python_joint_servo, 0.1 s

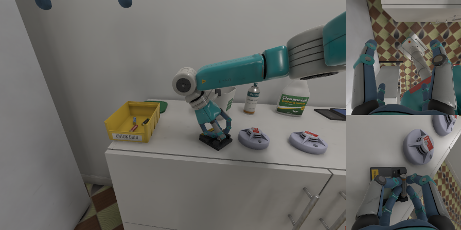R joints 44 54 -59 86 -117 112 77, 380 -439 40, -40 -44 -80, -76 65 3, 14, tips 0 -12 119, 15 0 121, 0 15 121, -12 0 120. L joints 133 21 -98 86 -44 73 -12, 346 -65 360, 0 0 -100, 0 -100 0, 126, tips 0 73 123, 73 0 123, 0 -73 123, -73 0 123. Torso joints 547. Camera 147 -54 312, 71 -55 -44, -61 -79 0
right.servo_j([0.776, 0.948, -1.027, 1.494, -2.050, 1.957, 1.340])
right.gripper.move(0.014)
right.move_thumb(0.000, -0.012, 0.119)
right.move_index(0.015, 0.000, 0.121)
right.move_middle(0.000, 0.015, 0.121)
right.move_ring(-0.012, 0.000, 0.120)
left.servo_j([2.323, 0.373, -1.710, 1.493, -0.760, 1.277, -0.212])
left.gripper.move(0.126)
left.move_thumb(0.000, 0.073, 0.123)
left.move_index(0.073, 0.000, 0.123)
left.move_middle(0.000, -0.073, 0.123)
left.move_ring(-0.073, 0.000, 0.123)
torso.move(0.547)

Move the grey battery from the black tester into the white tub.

right.servo_j([0.812, 0.967, -1.074, 1.503, -2.011, 1.962, 1.362])
right.gripper.move(0.000)
right.move_thumb(0.000, 0.009, 0.102)
right.move_index(-0.021, 0.000, 0.088)
right.move_middle(0.000, -0.021, 0.088)
right.move_ring(0.020, 0.000, 0.089)
left.servo_j([2.324, 0.373, -1.709, 1.491, -0.759, 1.280, -0.213])
